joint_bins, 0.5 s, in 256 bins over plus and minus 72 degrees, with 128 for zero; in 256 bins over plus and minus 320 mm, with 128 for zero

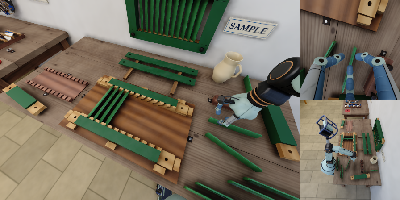R joints 1 -4 118 10 57 9, 349 30 82, 0 14 -99, 96 -26 -4, 32, tips 0 -24 147, 21 12 147, -20 12 147. Torso joints 194. Base. Head 23 56. Camera 42 237 517, 51 22 -83, 39 -92 0

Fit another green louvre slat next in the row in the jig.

140 133 122 117 128 101 57 128 128 128 128 128 128 128 128 128 128 128 128 128 128 128
